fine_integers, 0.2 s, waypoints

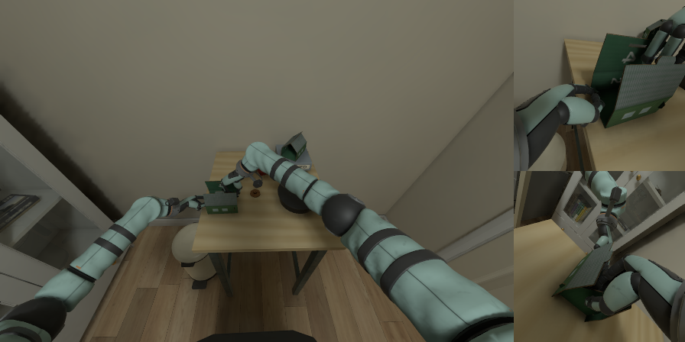R 571 73 71, 0 0 -100, 4 100 0, 8, tips 12 22 104, 17 41 104, 4 44 105. L 543 171 10, -16 -79 -60, -98 4 21, 0, tips 28 -65 79, 25 -93 101, 4 -33 54. Base. Camera 149 -2 572, 74 -3 -67, -4 -100 1
57081,7299,7150,658,31399,12,797,1203,2220,10411,1680,4137,10449,448,4417,10468,54270,17111,1024,16652,-15560,5959,0,2766,-6539,7892,2540,-9262,10137,441,-3333,5406,0,0,0

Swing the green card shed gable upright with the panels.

57222,7233,9864,918,31429,647,4492,1260,643,10412,1787,6838,10405,398,6646,10529,54279,17112,876,16679,-15485,5872,0,2759,-6528,7910,2141,-9248,10150,438,-3335,5396,-2,15,3
